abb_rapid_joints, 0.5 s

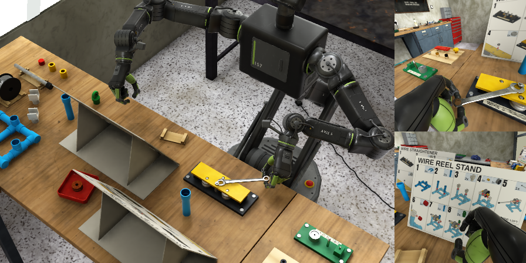R joints 104 67 -92 92 -77 54 -145, 555 -282 146, 2 52 -86, 100 -1 1, 8, tips 18 31 107, 18 63 108, 7 44 74, -10 40 66, -22 39 59. L joints 53 61 -51 130 33 -88 112, 495 252 40, 40 -33 -85, -69 -72 -4, 5, tips 17 -33 106, 18 -60 108, 6 -46 62, -11 -43 55, -22 -42 50. Torso joints 317. Base. Camera 1493 802 1497, -52 -44 -73, -63 78 -2
T_ROB_R: MoveAbsJ [104.0,66.9,-91.9,92.4,-76.9,53.5,-144.9], vmax, fine, tool0;
T_ROB_R: g_MoveTo 7.5;
T_ROB_R: Set_thumb [18.0,30.8,106.6];
T_ROB_R: Set_index [17.7,62.6,107.8];
T_ROB_R: Set_middle [6.7,44.0,73.8];
T_ROB_R: Set_ring [-9.8,40.2,65.6];
T_ROB_R: Set_little [-21.5,39.4,59.4];
T_ROB_L: MoveAbsJ [52.9,61.3,-51.1,129.6,33.5,-88.2,112.0], vmax, fine, tool0;
T_ROB_L: g_MoveTo 5.4;
T_ROB_L: Set_thumb [17.0,-32.6,105.9];
T_ROB_L: Set_index [18.5,-60.5,107.8];
T_ROB_L: Set_middle [6.1,-45.5,61.9];
T_ROB_L: Set_ring [-10.6,-43.4,55.2];
T_ROB_L: Set_little [-22.1,-42.1,50.2];
Set_torso [316.5];
Set_base [0.0,0.0,0.0];

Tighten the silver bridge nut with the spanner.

T_ROB_R: g_MoveTo 7.4;
T_ROB_R: Set_thumb [17.5,31.5,106.1];
T_ROB_R: Set_index [18.3,62.0,107.9];
T_ROB_R: Set_middle [6.7,44.0,73.9];
T_ROB_R: Set_little [-21.2,38.7,58.6];
T_ROB_L: MoveAbsJ [53.4,59.5,-51.4,128.2,32.9,-88.7,111.6], vmax, fine, tool0;
T_ROB_L: g_MoveTo 0.0;
T_ROB_L: Set_thumb [17.4,-37.4,103.2];
T_ROB_L: Set_index [19.4,-51.3,103.5];
T_ROB_L: Set_middle [6.1,-45.6,61.8];
T_ROB_L: Set_ring [-10.4,-43.1,55.1];
T_ROB_L: Set_little [-21.7,-41.9,50.5];
Set_base [0.1,-0.1,0.0];
